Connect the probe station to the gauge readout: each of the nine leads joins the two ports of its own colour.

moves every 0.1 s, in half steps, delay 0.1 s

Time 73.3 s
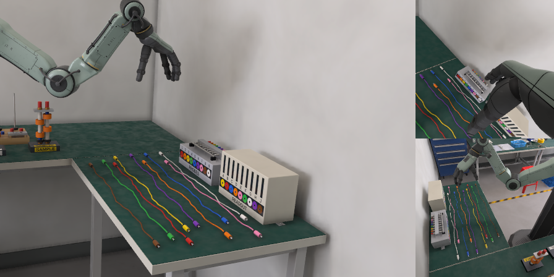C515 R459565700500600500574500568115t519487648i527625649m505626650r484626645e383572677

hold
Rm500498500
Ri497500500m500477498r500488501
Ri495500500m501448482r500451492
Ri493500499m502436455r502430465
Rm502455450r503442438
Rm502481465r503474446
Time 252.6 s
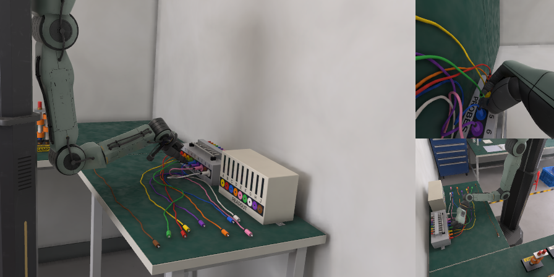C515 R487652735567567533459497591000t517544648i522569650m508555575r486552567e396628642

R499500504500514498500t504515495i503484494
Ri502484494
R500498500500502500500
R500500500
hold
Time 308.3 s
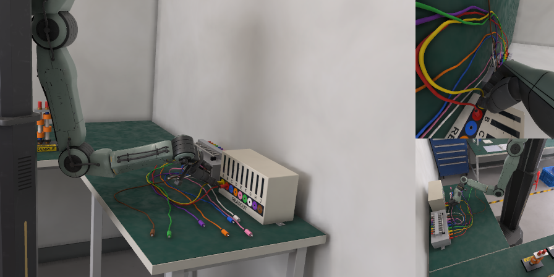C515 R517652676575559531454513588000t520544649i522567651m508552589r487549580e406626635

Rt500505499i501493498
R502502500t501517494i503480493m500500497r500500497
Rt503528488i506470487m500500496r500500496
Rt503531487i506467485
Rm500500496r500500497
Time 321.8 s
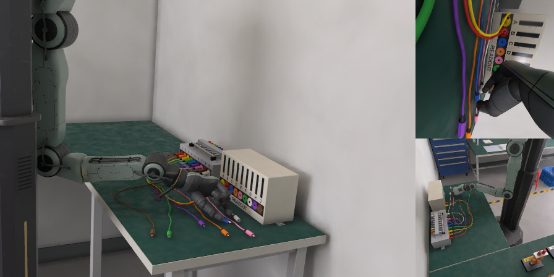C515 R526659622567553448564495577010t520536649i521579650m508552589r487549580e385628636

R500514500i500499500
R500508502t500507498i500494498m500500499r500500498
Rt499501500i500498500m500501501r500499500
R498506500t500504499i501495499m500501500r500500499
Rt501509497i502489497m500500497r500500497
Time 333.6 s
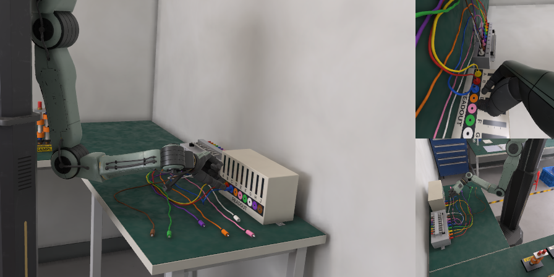C515 R524643652581558513495484599006t520538648i521575650m508553584r487550576e400627633

R517500472494556497500r500499502
R516498476494548497500m500500501
R516500480494540497500
R515502482494538499500
R515500484494536499500
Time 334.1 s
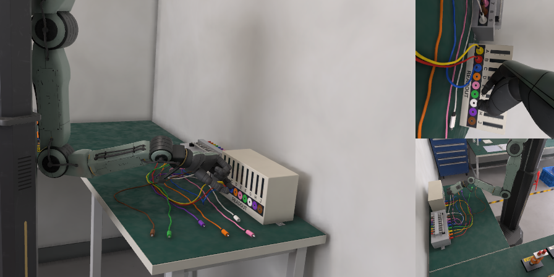C515 R528643643578556472541488590007t520538648i521574650m508553589r487548580e390628636

R515500484496532499500
R515500484496532499500
R515500484496532499500
R515502484496534501500
R515502484496534501500
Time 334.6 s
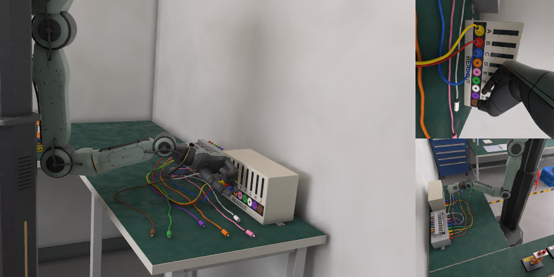C515 R532643637565555447568491573006t520538648i521574650m508553589r487548580e392628636

R517500483496534501500
R520506479495538503500
R520514479496538501500
R515530484496530501500
R510542490498520502500
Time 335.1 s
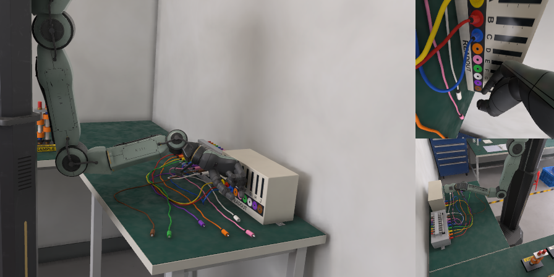C515 R535645630542553427588494546006t520538648i521574650m508553589r487548580e403627639

R503538494500510500500
R500528498500504500500
hold
hold
R500516500500498500500
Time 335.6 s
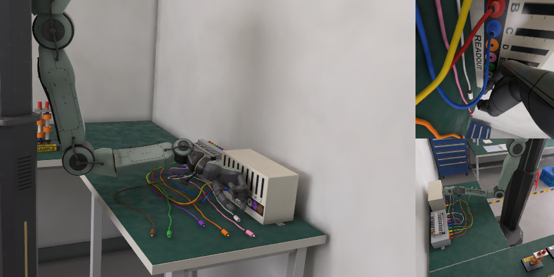C515 R536653628534553422593495537006t520538648i521574650m508553589r487548580e406626640

R500532500500496500500
R498532500
R500526500
R500520500
R500514500
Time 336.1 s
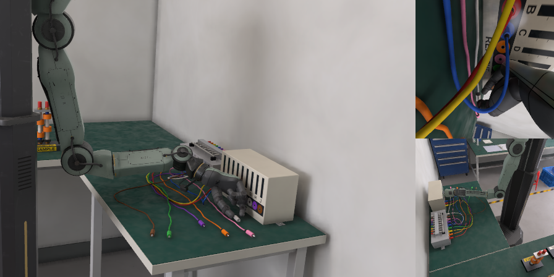C515 R536660628535553423592495538006t520538648i521574650m508553589r487548580e405626640

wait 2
R500504498
Rt503499501
Rt503501500i500499500
Rt502504500i500496500
Rt502505500
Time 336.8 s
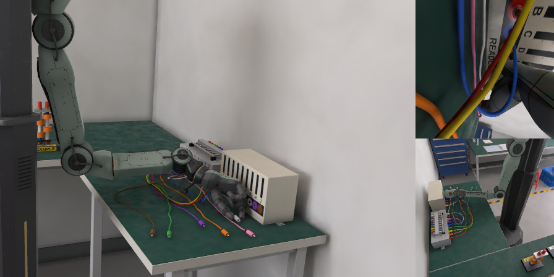C515 R536661629535553423592495539006t517538648i521574650m508553589r487548580e405626640

Ri500496500
Rt502505500i500497500
Rt503505499i501496499
Rt503511497i501490497m500500497r500501497
Rt504518495i503485495m500500496r500500496
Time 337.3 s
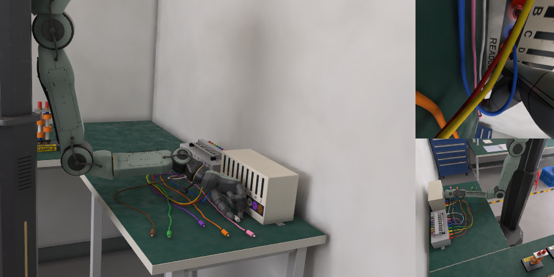C515 R536661629535553423592495538002t517540649i521570650m508553589r487548580e405626640

R502500498t504518494i503484494
R500482500m500500496r500500497
R500460502m500500496r500500497
R497438508502496498500t503511497i501490497m500500496r500500497
R493424517505494497500t502507498i500494498m500500496r500501497
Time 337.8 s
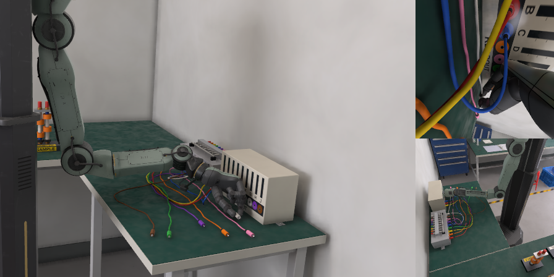C515 R536657629535553423592495539000t518543648i522568650m508553583r487549574e405626640

R489408529507490493500t503508498i501493498m500500496r500501497
R485394540510486490500t502510497i501491497r500501497
R484386546510484490500t502512497i502489497m500501497r500501497
R484388548510484490500t502513496i502488496
R492404549510484490500t502515495i502486495r500501498
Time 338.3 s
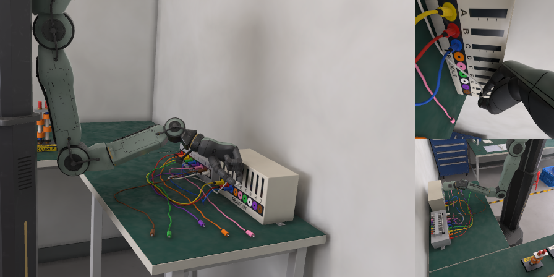C515 R534631638547555431586486548000t518543648i522568650m508553577r487550569e402627640

R499426553512484490500t502516495i502485494r500501499
R507458552510486491500i502486495
R514486547507490493500t503515495
R519506534505494497500
R519516521502496498500
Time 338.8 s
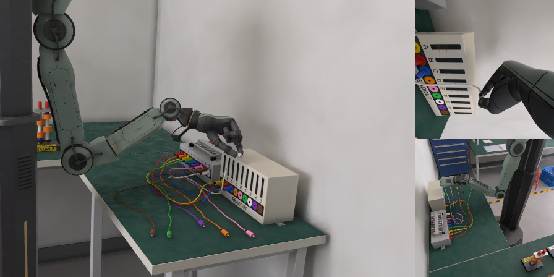C515 R535614652561556444578474557000t518543648i522567650m508554576r486551568e405626641

R516520513t503513496i502489496m500500499
R513520508t502508498i501493498r500501499
R507512505t502506498i501495498r500501500
Rm500500501r500500501
hold
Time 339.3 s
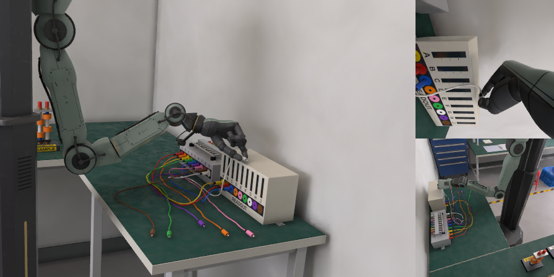C515 R539619656562556445577473558000t518542649i522568650m508554575r486552567e406626642

Rt501508498i501494498
R500502500t501507498
R502506500t501505499i501496499m500500501r500499501
R502512502t501504499i500497499m500499503r500499502
R502514502m500499504r500499503
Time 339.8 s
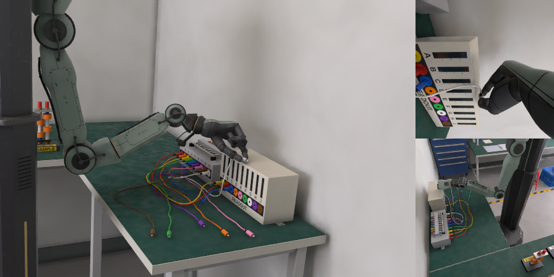C515 R539620656562556445576473558000t518542648i522569650m508554577r487551569e406626642

R502514502
R502512502m500500502r500499502
R502512502
hold
R502508500
